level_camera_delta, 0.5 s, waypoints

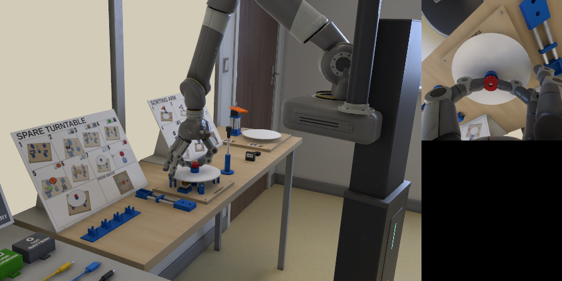R -43 471 1368, 1 100 1, -91 1 -40, 22, tips 0 -26 157, 30 95 176, 0 20 159, -30 95 176. Base. Camera 1356, 1 27 96, 100 -3 0

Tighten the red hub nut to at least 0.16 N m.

R500500504500631500486t500513494i500500500m500478489r500501499 B500500501
